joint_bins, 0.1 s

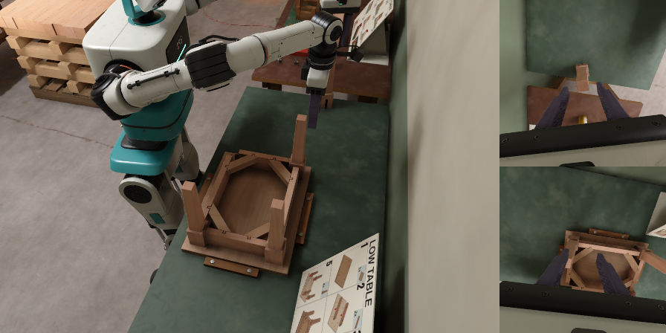R joints 120 16 -116 69 -57 86 52, 541 -107 1092, -1 0 -100, -12 -99 0, 59. L joints 106 34 -104 46 -77 96 -69, 605 357 1064, -1 0 -100, -98 -18 1, 59. Torso joints 396. Base. Camera 495 -935 1765, -11 67 -73, 99 14 -3

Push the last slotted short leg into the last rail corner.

128 128 128 128 128 128 128 118 128 128 128 127 128 128 128 118 128 128 128 128
